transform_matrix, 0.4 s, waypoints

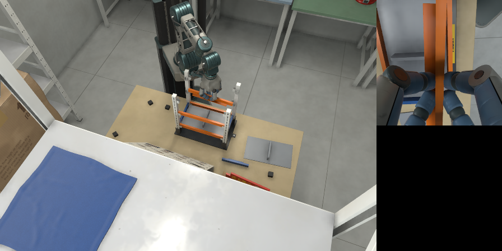R 455 -4 243, 1 1 -100, 0 100 1, 13, tips 0 -16 157, 17 0 157, 0 16 157, -16 0 157. Base. Camera 1327 -415 1481, -51 16 -85, 36 93 -4
matrix: -1.000 0.000 0.006 0.455 0.000 1.000 0.005 -0.004 -0.006 0.005 -1.000 0.243; gripper: 0.013; thumb: 0.000 -0.016 0.157; index: 0.017 0.000 0.157; middle: 0.000 0.016 0.157; ring: -0.016 0.000 0.157
base: 0.000 0.000 0.000

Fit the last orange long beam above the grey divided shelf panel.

matrix: -1.000 0.000 0.006 0.451 0.000 1.000 0.006 0.000 -0.006 0.006 -1.000 0.242; gripper: 0.000; thumb: 0.001 -0.004 0.151; index: -0.004 0.000 0.145; middle: 0.002 -0.005 0.145; ring: 0.003 0.000 0.145
